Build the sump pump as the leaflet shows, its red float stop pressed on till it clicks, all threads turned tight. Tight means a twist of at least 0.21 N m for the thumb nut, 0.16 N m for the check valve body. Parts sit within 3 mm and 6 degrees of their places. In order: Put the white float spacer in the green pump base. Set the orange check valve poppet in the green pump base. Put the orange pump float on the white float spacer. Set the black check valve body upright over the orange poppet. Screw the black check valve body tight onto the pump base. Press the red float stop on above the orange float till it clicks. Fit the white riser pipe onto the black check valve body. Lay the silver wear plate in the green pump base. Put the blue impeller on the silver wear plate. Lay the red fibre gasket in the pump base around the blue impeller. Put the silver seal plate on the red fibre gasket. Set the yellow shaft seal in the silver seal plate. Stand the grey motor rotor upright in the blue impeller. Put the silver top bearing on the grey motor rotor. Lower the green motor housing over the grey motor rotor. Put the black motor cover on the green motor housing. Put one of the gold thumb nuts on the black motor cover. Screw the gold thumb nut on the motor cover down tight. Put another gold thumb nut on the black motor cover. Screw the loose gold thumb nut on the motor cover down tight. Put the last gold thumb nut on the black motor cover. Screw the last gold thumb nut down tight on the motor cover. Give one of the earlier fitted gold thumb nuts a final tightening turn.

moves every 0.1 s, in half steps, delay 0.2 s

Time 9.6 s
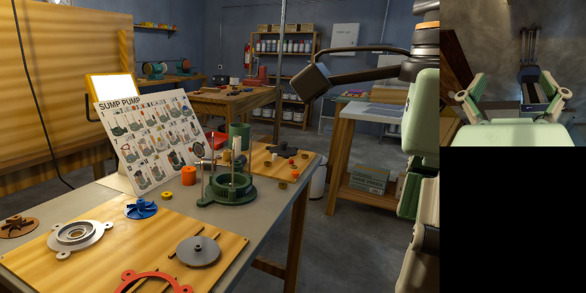C518 R536537294500600500552500586096e559491291

hold
R500496500
R500486500e500486500
R500470500e500470500
R500452500e500452500
R500438500e498438499
R500436500e499438502
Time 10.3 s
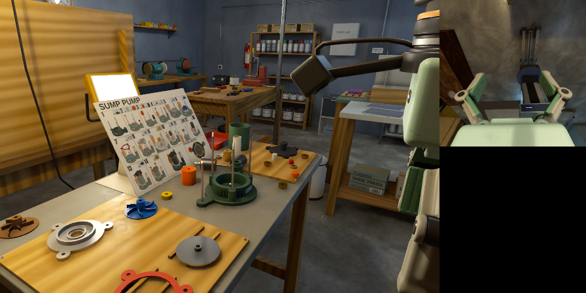C518 R536535294500600500552500586096e559489291

R500440500e500440500
R500446500e500446500
R500448500e500448500
R500448500e500448500
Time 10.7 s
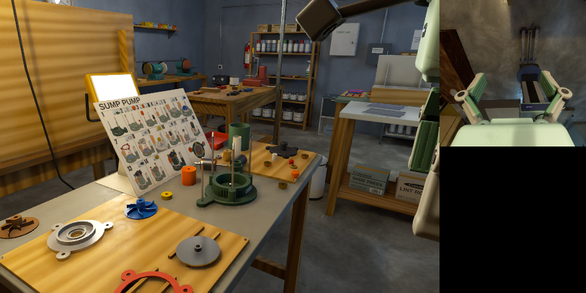C518 R536523294500600500552500586096e559476291

R500448500e500446500
R500444500e500444500
R500446500e500446500
R500452500e500452500
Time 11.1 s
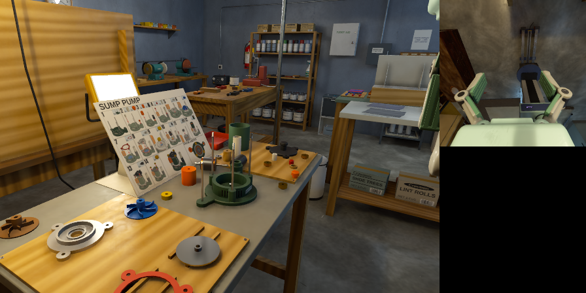C518 R536515294500600500552500586096e559469291

R500466500e500464500
hold
hold
hold
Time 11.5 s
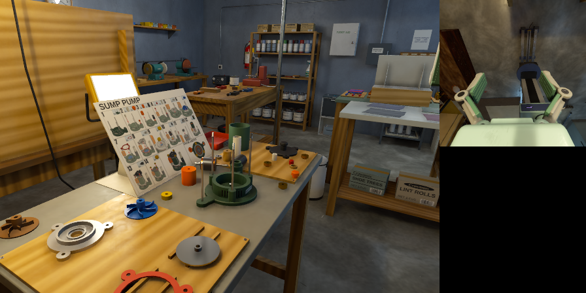C518 R536507294500600500552500586096e559460291

hold
hold
B501500500
B507500500
B517500500
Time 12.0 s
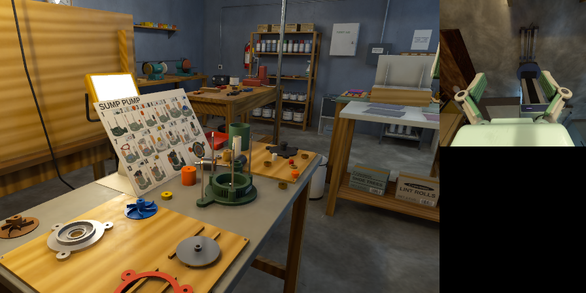C518 R536506294500600500552500586096e559460291

B528500500
B537500500
B546501499
B553501499
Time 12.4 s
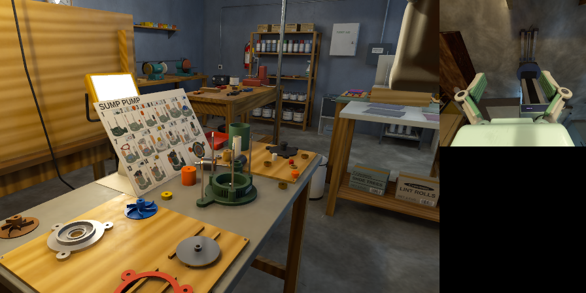C518 R529506299500600500552500586096e553460294

B559500500
B564500500
B566500499
B567501499
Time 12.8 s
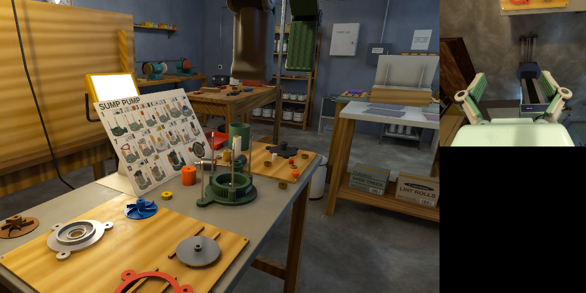C518 R506506313500600500552500586096e528460309

B566501500
B564500500
B560501499
B554501499
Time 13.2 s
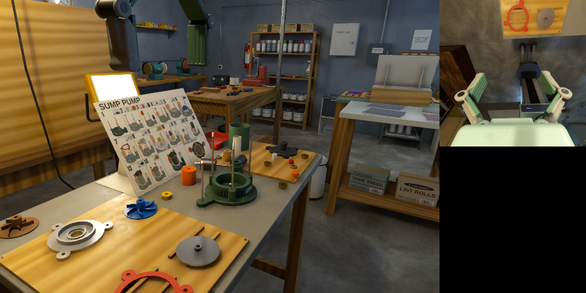C518 R483506327500600500552500586096e509460321

B546500500
B538500500
B529500500
B519500500
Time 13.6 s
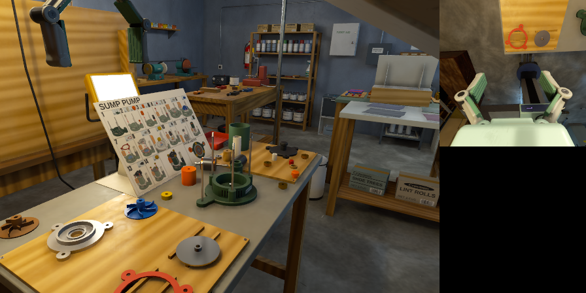C518 R462506340500600500552500585096e485460336

B509501500
hold
hold
hold
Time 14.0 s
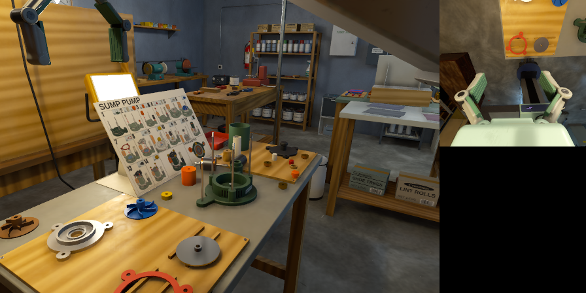C518 R458506342500600500552500585096e480460338

hold
hold
hold
R507510530501498498460
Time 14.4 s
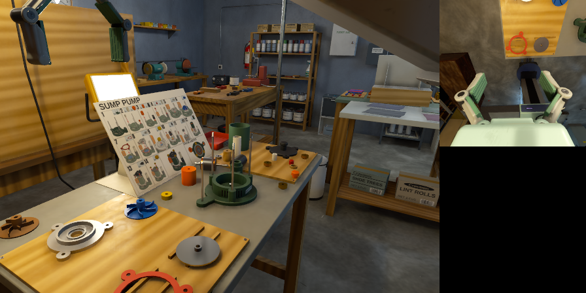C518 R458506342500600500552500585096e480460338

R513522563501498496460
R520534599502496494460
R523538618500494493500
R525540628503494492460
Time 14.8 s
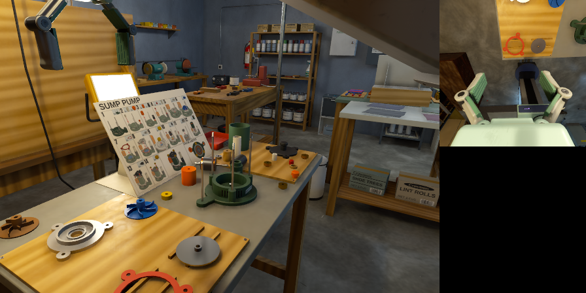C518 R460509351502600500551499586084e481463345

R527542632503494492476
R527544632503494492500
R526544631503494492500
R526544631505494491500
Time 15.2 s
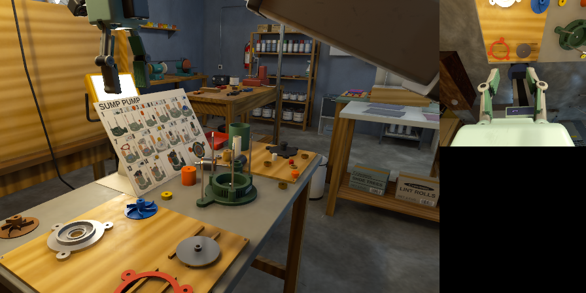C518 R463516370506600501548496588043e482467359

R527542632505494491500
R527542632503494490500
R527544632502494491500
R529544630503494492500
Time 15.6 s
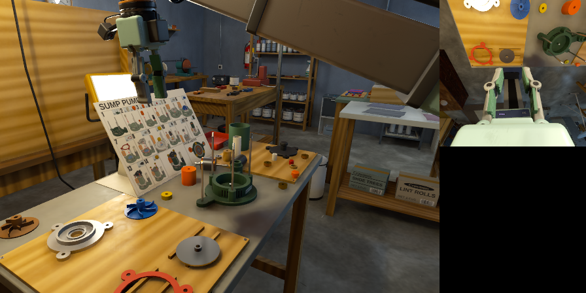C518 R468523392511599503544492589036e483474378

R533544628503494492500
R538544628502492491500
R542544626502492491500
R546546624500492490500
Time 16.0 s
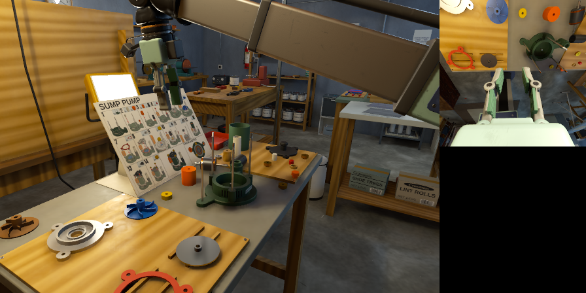C518 R473531415515599505541489591036e485481397

R550546622500492490500
R557548619500492490500
R562550616500490490500
R568548612497490490500
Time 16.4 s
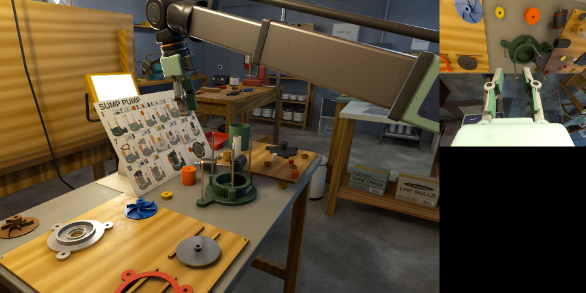C518 R482540438521598505535487593036e489490421

R572548610497490490500
R577548607496490489500
R582550603496488489500
R586550599494488488500
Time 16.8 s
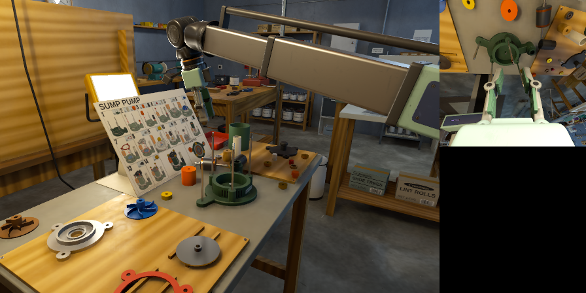C518 R494548457527596505529487595036e497498438

R591548595494488488500
R595548590493488490500
R599548588493488490500
R600548587493488490500
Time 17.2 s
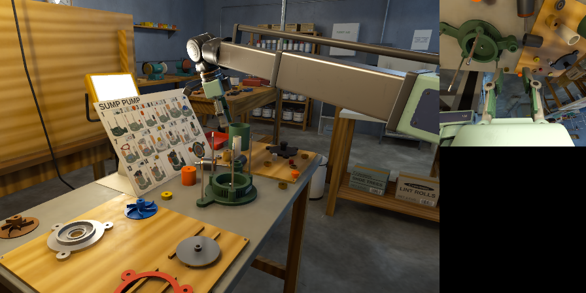C518 R507556472532595503522489597036e504504450

R601550585493488490500
R601550582491488488500
R602548584491488488500
R602550584493488487500
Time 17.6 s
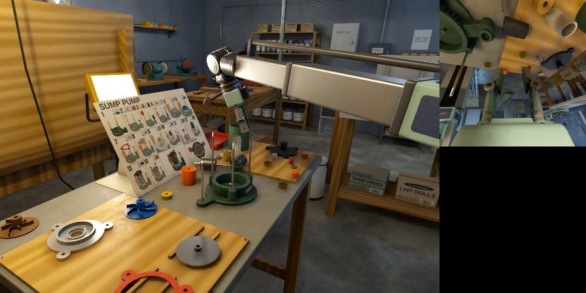C518 R527565489538592501514493599036e520515468

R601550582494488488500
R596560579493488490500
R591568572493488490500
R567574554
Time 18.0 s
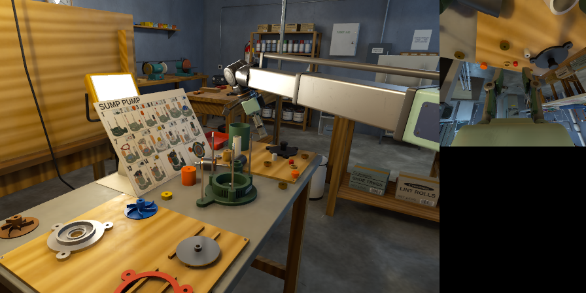C518 R542573501544590500507497600036e528522478

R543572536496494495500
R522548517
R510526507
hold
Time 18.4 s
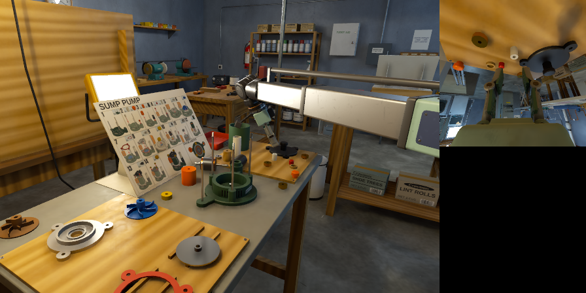C518 R553585510548588499502500600036e537533488

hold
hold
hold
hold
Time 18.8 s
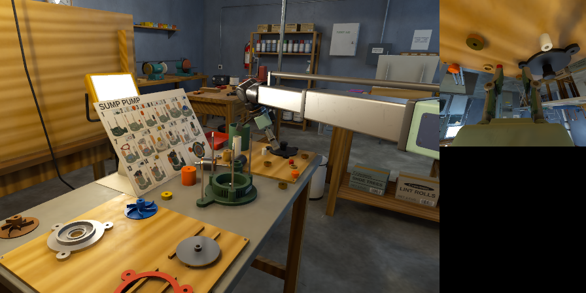C518 R554587511548588499502500600036e538536489

R494472508500496500500
R489450521500490500500
R477444543500480500500
R468462561500472500500
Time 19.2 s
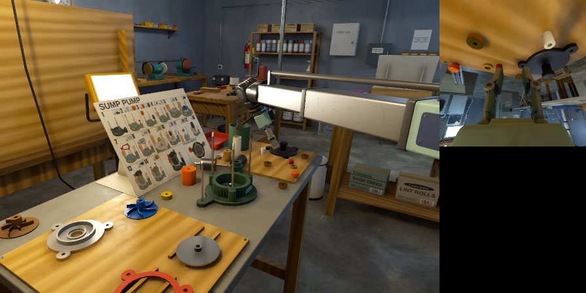C518 R553583512548588500500500600036e537533490

R462496572500466500500
R464522570500468500500
R473540552500476500500
R483548532501486498500
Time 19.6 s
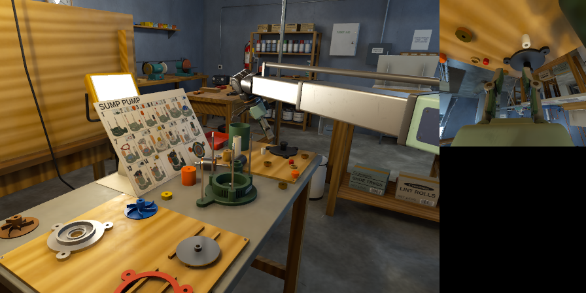C518 R547580523547588508482500598036e532530496

R493536512
hold
hold
hold
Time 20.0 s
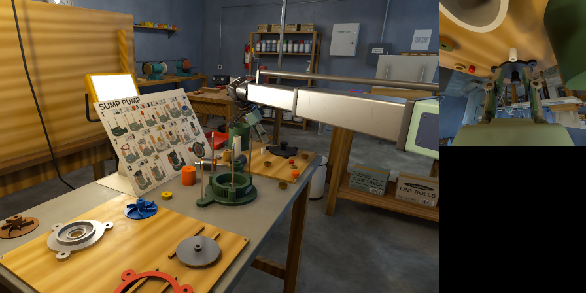C518 R545586527547588511476500597036e530536498

hold
R499524502
R500544503
R500558503
R499552502
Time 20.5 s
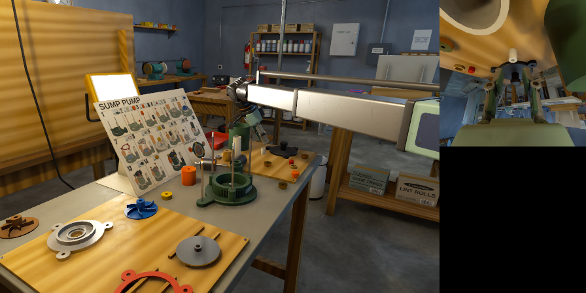C518 R545587527547588511476500597036e530537498

R500534500
R500516500500498503500
R500506500
hold
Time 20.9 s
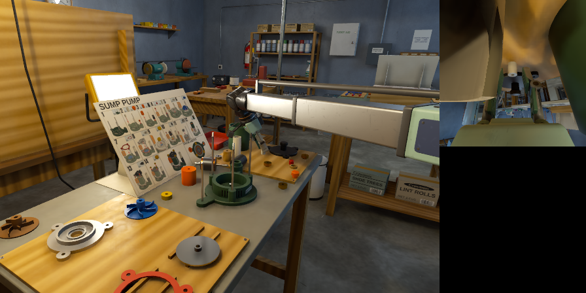C518 R545596527547588511476500597036e530545498

R500500500500500500500
R500500500500500500464
hold
hold
hold
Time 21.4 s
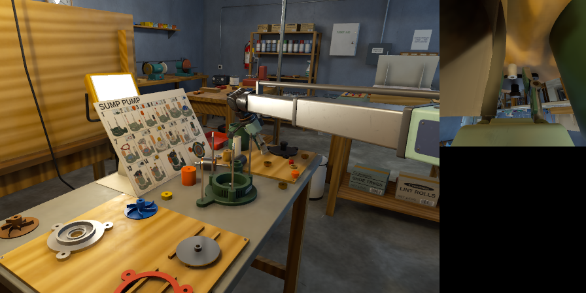C518 R545596527546588512476500597036e531545498

hold
hold
hold
hold
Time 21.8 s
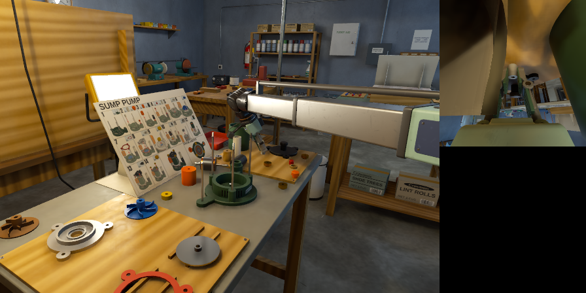C518 R545596527546588512476500597016e531545498

R498462499
R497422498
R495384491
R490370480500498500500
R480370464498494499500
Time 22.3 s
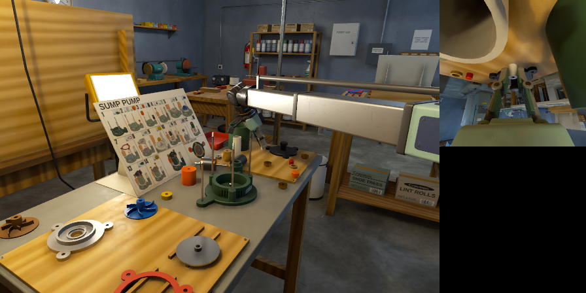C518 R545586526546588512476500597016e530536498

R470378447498492499500
R457396424501488498500
R448416407501486498500
R440442391500484500500
